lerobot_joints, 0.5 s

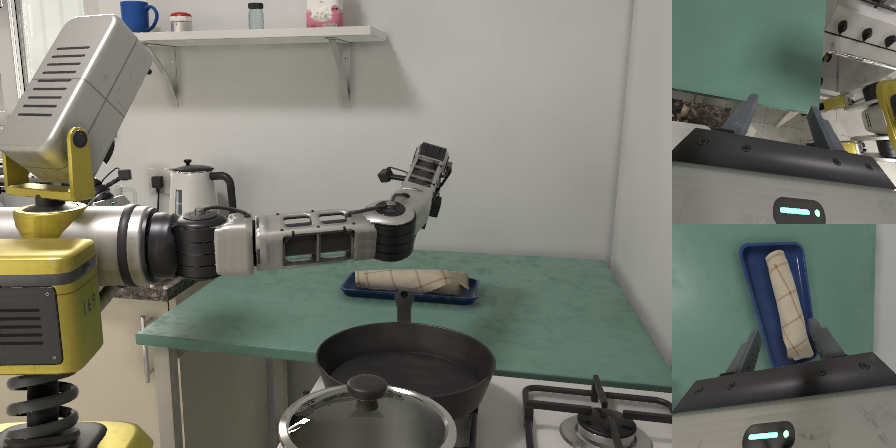R joints 94 84 -75 66 99 -81 -97, 459 -598 159, 50 12 -86, 86 -22 47, 66. L joints 107 33 -103 95 -39 57 -59, 420 -12 150, -20 -68 -70, -96 28 0, 70. Torso joints 371. Base. Camera -898 -419 484, 98 -1 -21, -1 -100 -1
{"right_j1.pos": 93.7, "right_j2.pos": 83.8, "right_j3.pos": -74.5, "right_j4.pos": 66.2, "right_j5.pos": 98.6, "right_j6.pos": -81.2, "right_j7.pos": -96.7, "right_grip.pos": 60, "left_j1.pos": 106.8, "left_j2.pos": 33.0, "left_j3.pos": -102.8, "left_j4.pos": 95.0, "left_j5.pos": -38.5, "left_j6.pos": 57.1, "left_j7.pos": -59.2, "left_grip.pos": 63, "t1.pos": 370.6, "forward.pos": 0.0, "left.pos": 0.0, "turn_left.pos": 0.0}

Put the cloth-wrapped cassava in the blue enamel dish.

{"done": true}
